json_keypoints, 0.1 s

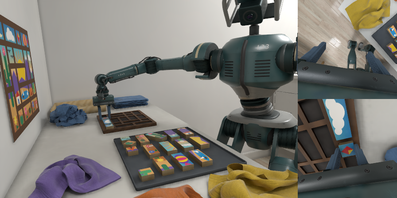R 353 -666 33, 0 0 -100, 88 -48 0, 36. L 393 282 295, 0 0 -100, 0 -100 0, 110. Base. Camera 1042 314 338, -72 -67 -18, -67 74 -6
{"right": {"points": [352.7, -666.0, 152.9, 328.1, -652.7, 32.9, 377.2, -679.7, 32.9]}, "left": {"points": [393.5, 282.4, 415.2, 393.5, 217.4, 295.2, 393.4, 347.4, 295.2]}, "base": [0.0, 0.0, 0.000]}

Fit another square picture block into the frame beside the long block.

{"right": {"points": [352.7, -665.2, 154.9, 321.5, -648.4, 34.9, 383.7, -682.6, 34.9]}, "base": [-0.2, 0.0, 0.000]}
